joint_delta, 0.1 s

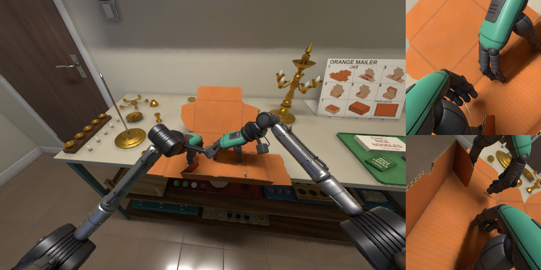R joints 51 22 -40 85 70 -81 -47, 523 -37 836, 1 1 -100, 10 99 1, 84, tips 14 -3 125, 21 94 126, 4 98 125, -12 99 122, -28 99 105. L joints 29 24 -30 123 16 -88 27, 487 84 877, 7 -2 -100, -97 24 -8, 46, tips 14 -17 124, 21 -78 126, 4 -78 125, -12 -78 122, -27 -80 109. Torso joints 229. Base. Head 7 33. Camera 148 11 1288, 75 10 -66, 11 -99 -2

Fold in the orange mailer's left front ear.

R495498497489498504492485t501507501i500499501m500497501r500500500l500500500 L485491483509451508534498t502499500i500499500m500500500r500500500l500500500
